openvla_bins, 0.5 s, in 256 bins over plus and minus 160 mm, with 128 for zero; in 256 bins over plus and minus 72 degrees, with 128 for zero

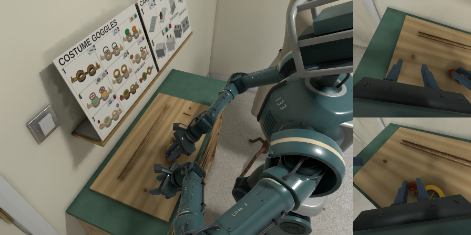R -32 162 1034, -68 65 34, -32 -68 66, 22. L -74 250 889, -60 37 71, 36 -67 65, 50. Base. Camera 911, 0 -70 -71

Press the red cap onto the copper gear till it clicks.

131 115 121 128 129 129 117 128 128 128 128 128 128 115 128 128 128
